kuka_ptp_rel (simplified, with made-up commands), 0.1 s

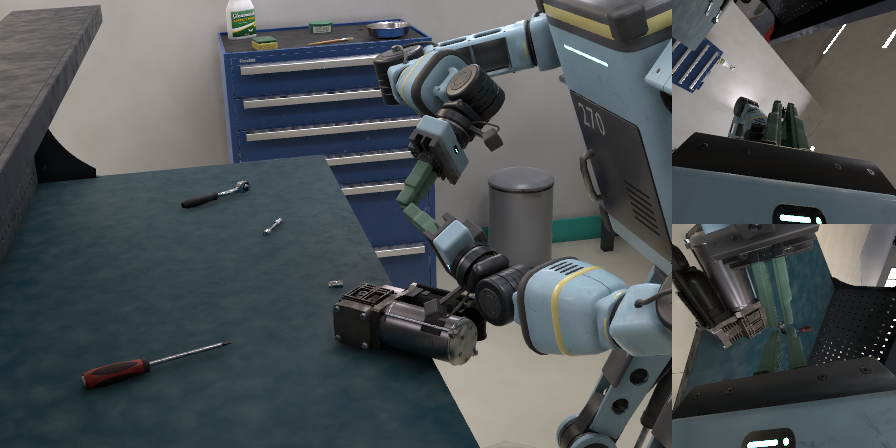R joints 95 25 -87 131 -149 80 -28, 426 25 220, 63 42 -65, 43 52 74, 10. L joints 53 50 -74 115 -130 -28 123, 422 51 205, 43 -85 31, 41 49 77, 8. Torso joints 467. Base. Camera 712 1391 697, -12 -93 -34, -99 14 -5

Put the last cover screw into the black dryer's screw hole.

R: GRIP(18.7)
L: GRIP(0.0)
